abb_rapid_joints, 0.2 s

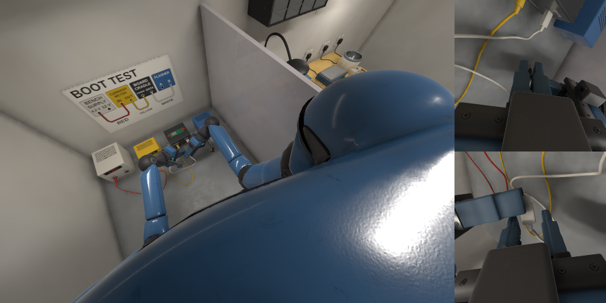R joints 2 11 85 47 -96 -12, 508 -66 94, 0 73 -68, 26 -66 -71, 32. L joints -17 8 92 34 -70 36, 535 -44 104, 30 -64 -71, 26 -66 71, 8. Torso joints 733. Base. Camera 83 -35 839, 38 -26 -89, -56 -83 0
T_ROB_R: MoveAbsJ [1.8,11.4,85.0,47.3,-95.6,-11.6], vmax, fine, tool0;
T_ROB_R: g_MoveTo 31.9;
T_ROB_L: MoveAbsJ [-16.7,7.9,92.2,34.2,-70.1,36.4], vmax, fine, tool0;
T_ROB_L: g_MoveTo 7.9;
Set_torso [732.6];
Set_base [0.0,0.0,0.0];

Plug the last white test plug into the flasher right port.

T_ROB_R: MoveAbsJ [1.8,11.4,85.0,47.3,-95.5,-11.6], vmax, fine, tool0;
T_ROB_R: g_MoveTo 0.0;
T_ROB_L: g_MoveTo 0.0;
